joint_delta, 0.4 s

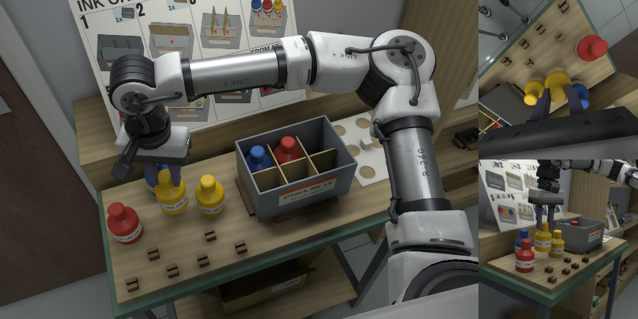R joints 19 106 -84 106 -73 90 -74, 623 283 145, 0 1 -100, 30 95 1, 29. Torso joints 590. Camera 199 205 716, 60 -9 -79, -20 -98 -5

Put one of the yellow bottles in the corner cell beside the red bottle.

R553549585473569572454471
